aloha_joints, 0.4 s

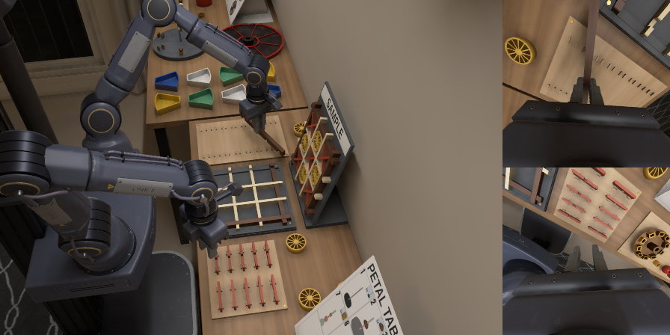R joints 1 0 1 120 -23 62 -23, 329 -265 168, 0 0 -100, 56 -83 0, 22. L joints 10 38 13 90 -36 57 -43, 520 245 66, 2 2 -100, -90 -44 -3, 11. Torso joints 433. Base. Camera 372 -904 1073, 7 69 -72, 99 -13 -3
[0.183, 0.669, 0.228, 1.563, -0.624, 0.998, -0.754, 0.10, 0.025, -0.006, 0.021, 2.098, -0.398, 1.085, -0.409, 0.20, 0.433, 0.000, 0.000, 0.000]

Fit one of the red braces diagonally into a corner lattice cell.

[0.070, 0.612, 0.159, 1.699, -0.608, 0.936, -0.387, 0.00, 0.013, 0.081, 0.038, 2.158, -0.439, 0.961, -0.600, 0.20, 0.433, 0.000, 0.000, 0.000]
